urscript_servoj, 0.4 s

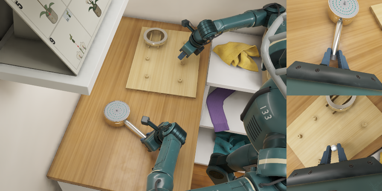R joints 30 74 -34 125 -125 83 63, 426 -365 79, 39 -14 -91, -34 -94 0, 20. L joints 87 32 -113 117 -141 58 80, 460 45 21, 52 -25 -81, -43 -90 0, 22. Torso joints 395. Base. Camera 283 620 1077, 19 -58 -80, -95 -31 0
servoj([0.5173, 1.2952, -0.5953, 2.1809, -2.1854, 1.4567, 1.0984]) # right
rq_move(208) # right
servoj([1.5205, 0.5527, -1.9679, 2.0412, -2.4679, 1.0089, 1.4005]) # left
rq_move(204) # left
set_torso([0.395])
set_base([0.000, 0.000, 0.0000])

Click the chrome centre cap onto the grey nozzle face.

servoj([0.7204, 0.9791, -0.6981, 2.1020, -2.2641, 1.6366, 0.9509]) # right
rq_move(231) # right
servoj([1.5209, 0.5517, -1.9683, 2.0419, -2.4691, 1.0120, 1.4008]) # left
rq_move(255) # left
set_base([0.000, 0.000, -0.0001])
